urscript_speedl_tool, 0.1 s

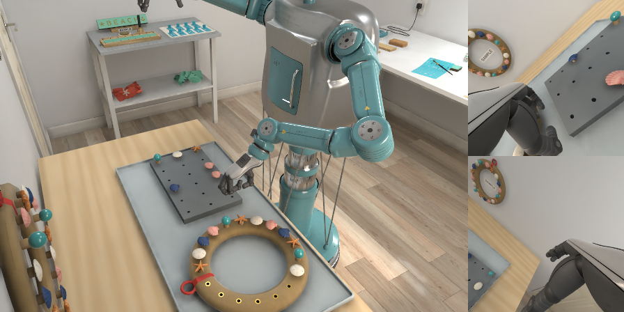R -225 285 1232, 0 100 0, -89 0 -45, 96, tips 15 -12 123, 21 106 124, 4 106 125. L 9 750 881, -2 100 -1, 85 2 52, 24, tips 17 -20 106, 16 -75 108, 6 -43 74. Base. Camera 820, 0 57 82, 100 0 0

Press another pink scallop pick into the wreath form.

speedl(in_tool([0.000, 0.000, 0.000, 0.00, 0.00, 0.00]), a=5) # right
rq_move(0) # right
set_thumb([0.000, 0.000, 0.000]) # right
set_index([0.000, 0.000, 0.000]) # right
set_middle([0.000, 0.000, 0.000]) # right
speedl(in_tool([0.133, -0.009, -0.001, 0.01, -0.02, 0.72]), a=5) # left
rq_move(191) # left
set_thumb([0.000, 0.000, 0.000]) # left
set_index([0.000, 0.000, 0.000]) # left
set_middle([0.000, 0.000, 0.000]) # left
set_base([0.000, 0.000, 0.00])
